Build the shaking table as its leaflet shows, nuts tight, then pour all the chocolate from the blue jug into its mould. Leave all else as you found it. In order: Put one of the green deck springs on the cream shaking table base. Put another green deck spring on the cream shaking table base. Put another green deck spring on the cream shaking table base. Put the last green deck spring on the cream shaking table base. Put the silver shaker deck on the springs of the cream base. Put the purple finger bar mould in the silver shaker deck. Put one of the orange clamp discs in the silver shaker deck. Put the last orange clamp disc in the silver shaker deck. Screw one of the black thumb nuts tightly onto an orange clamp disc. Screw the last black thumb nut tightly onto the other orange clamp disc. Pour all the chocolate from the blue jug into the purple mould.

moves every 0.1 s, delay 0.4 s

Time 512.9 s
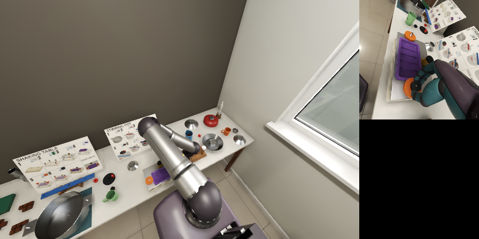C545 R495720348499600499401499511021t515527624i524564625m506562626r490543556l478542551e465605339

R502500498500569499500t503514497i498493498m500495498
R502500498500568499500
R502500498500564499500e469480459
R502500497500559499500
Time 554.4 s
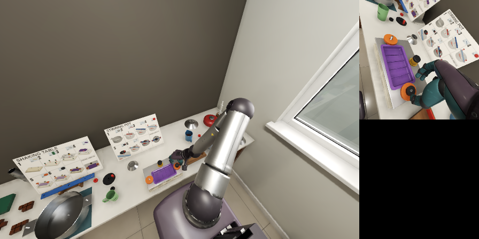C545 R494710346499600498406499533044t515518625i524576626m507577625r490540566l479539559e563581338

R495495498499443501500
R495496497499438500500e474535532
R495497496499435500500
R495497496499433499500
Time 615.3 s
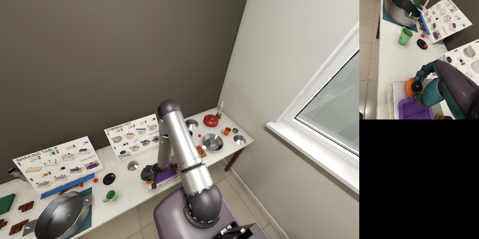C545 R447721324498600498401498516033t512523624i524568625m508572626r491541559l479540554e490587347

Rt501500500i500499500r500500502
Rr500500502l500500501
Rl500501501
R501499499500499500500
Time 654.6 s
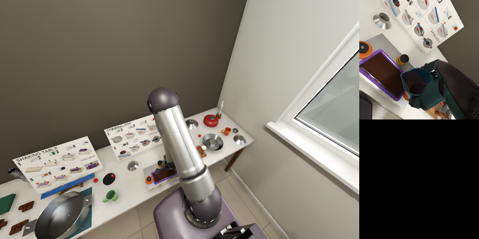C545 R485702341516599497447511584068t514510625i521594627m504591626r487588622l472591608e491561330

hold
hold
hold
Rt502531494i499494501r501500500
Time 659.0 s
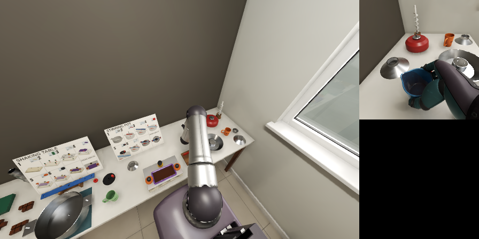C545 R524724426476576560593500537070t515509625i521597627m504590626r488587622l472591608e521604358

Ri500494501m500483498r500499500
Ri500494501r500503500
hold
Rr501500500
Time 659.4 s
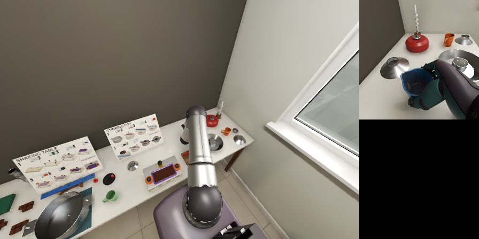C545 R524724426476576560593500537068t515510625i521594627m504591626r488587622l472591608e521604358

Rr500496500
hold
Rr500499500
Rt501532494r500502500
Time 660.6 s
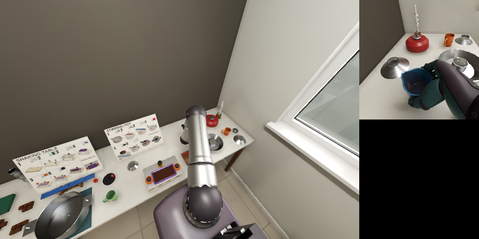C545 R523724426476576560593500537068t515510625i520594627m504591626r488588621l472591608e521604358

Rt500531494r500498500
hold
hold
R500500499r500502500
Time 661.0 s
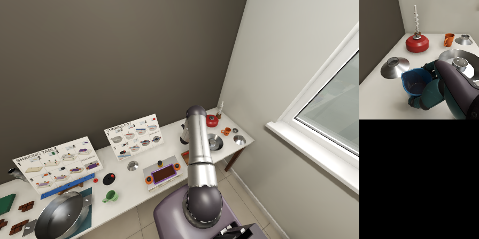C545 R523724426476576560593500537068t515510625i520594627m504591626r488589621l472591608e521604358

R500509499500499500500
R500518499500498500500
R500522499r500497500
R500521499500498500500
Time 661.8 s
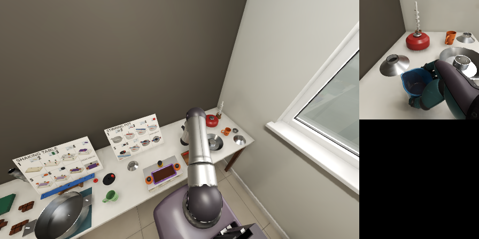C545 R523729426475576560592500539068t514510625i520594627m504591626r488589621l472591608e521608359

Rr500497500
hold
hold
Rr500502500
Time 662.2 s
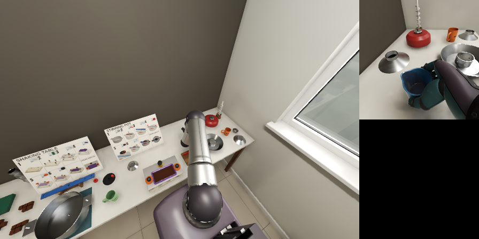C545 R523734426475576559592500540068t516510625i521595627m504591626r487589621l472591608e521613359

hold
hold
Rt499531494r500498500
hold
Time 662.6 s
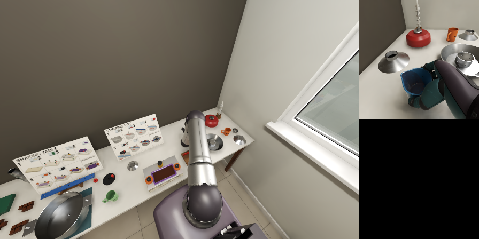C545 R523734426475576559592499540068t516510625i521595627m504591626r487588621l472591608e521613360

hold
Rr500501500
hold
Rt499522497i500496501m500488499l500499501
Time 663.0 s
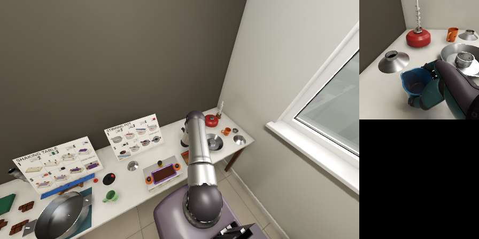C545 R523734426475576559592500540068t516510625i521595627m504591626r487589621l472591608e521613360

Rt499506500i500499500m500496500r500499500l500500501
Rt500499500i500501500m500501500r500501500l500501500
Rt500497500i500502500m500503500r500503500l500503499
Rt500494499i500504499m500505500r500506500l500507497
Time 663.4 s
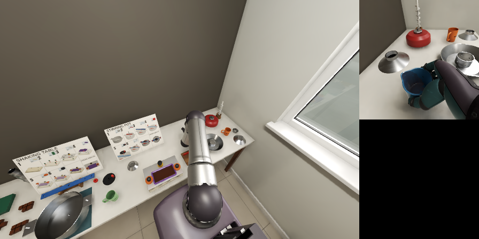C545 R523734426475576559592500540068t516510625i521595627m504591626r487589621l472591608e521613360

Rt499479497i500506498m500515499r500512500l500512494
Rt499480497i500506498m500510499l500508496
Rt499486498i500509497m500505499r500508500l499506497
Rt500498500i500506498r500504500
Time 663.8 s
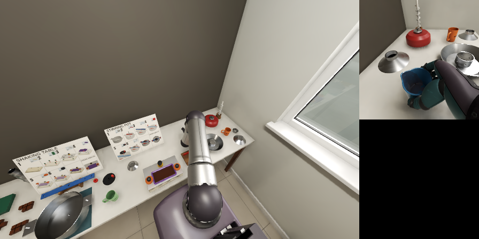C545 R523734426475576559592500540073t516507625i521598626m504593626r487590621l472592608e521613359

Rt500503501
R501497498
R502490495t500502501i500501500
R504481490i500499500
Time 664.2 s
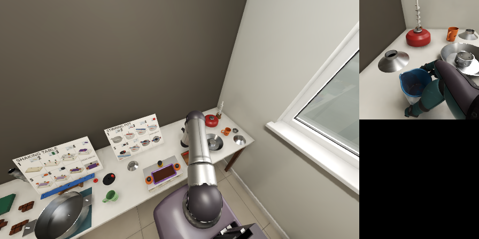C545 R523735426474576559592500540096t515487622i521604625m504604625r487602621l473600604e521613359

R506472485i500498500
R508466482
R509461479
R510458478
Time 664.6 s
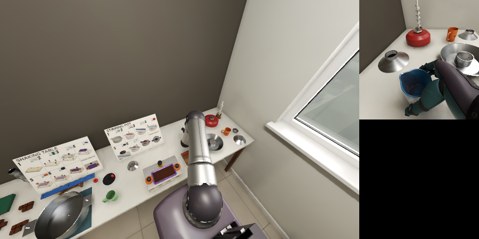C545 R523733425474576559592500540096t515490623i521605624m504603625r487604622l472602604e522610359

R509455480
R508454483i500500501
R505457487
R504464490
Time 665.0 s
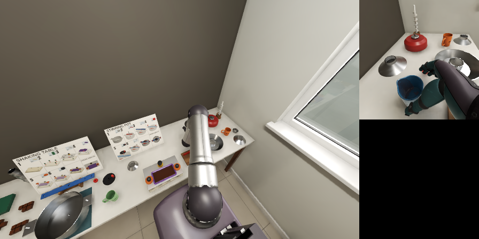C545 R526723420475576559592500540096t515490624i521603625m504603625r487604622l472602604e523601358

R502477494
hold
hold
hold
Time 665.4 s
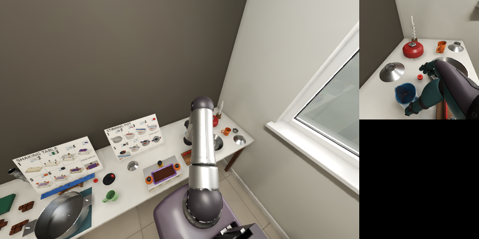C545 R528708414475576559592500540096t515490624i521604625m504603625r487604622l472602604e525585352

hold
hold
hold
hold
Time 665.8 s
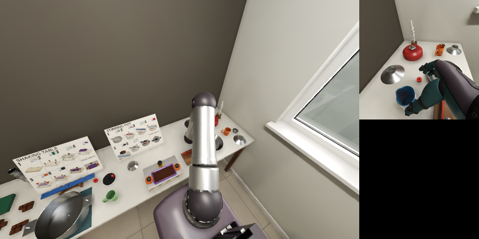C545 R529702413475576559592500540096t515490624i521603625m504603625r487604622l472602604e526580350

hold
hold
hold
hold
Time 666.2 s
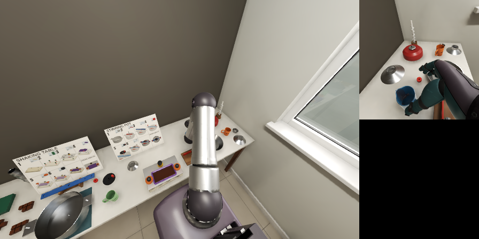C545 R529702413475576559592500540096t515490624i521603625m504603625r487604622l472602604e526580350

hold
hold
hold
hold
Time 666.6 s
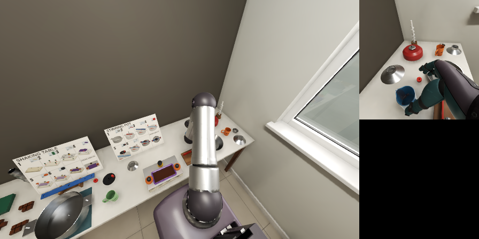C545 R529702413475576559592500540096t515490624i521603625m504603625r487604622l472602604e526580350

hold
hold
hold
hold
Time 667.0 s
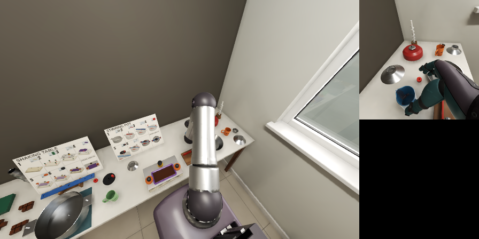C545 R529702413475576559592500540096t515490624i521603625m504603625r487604622l472602604e526580350

done
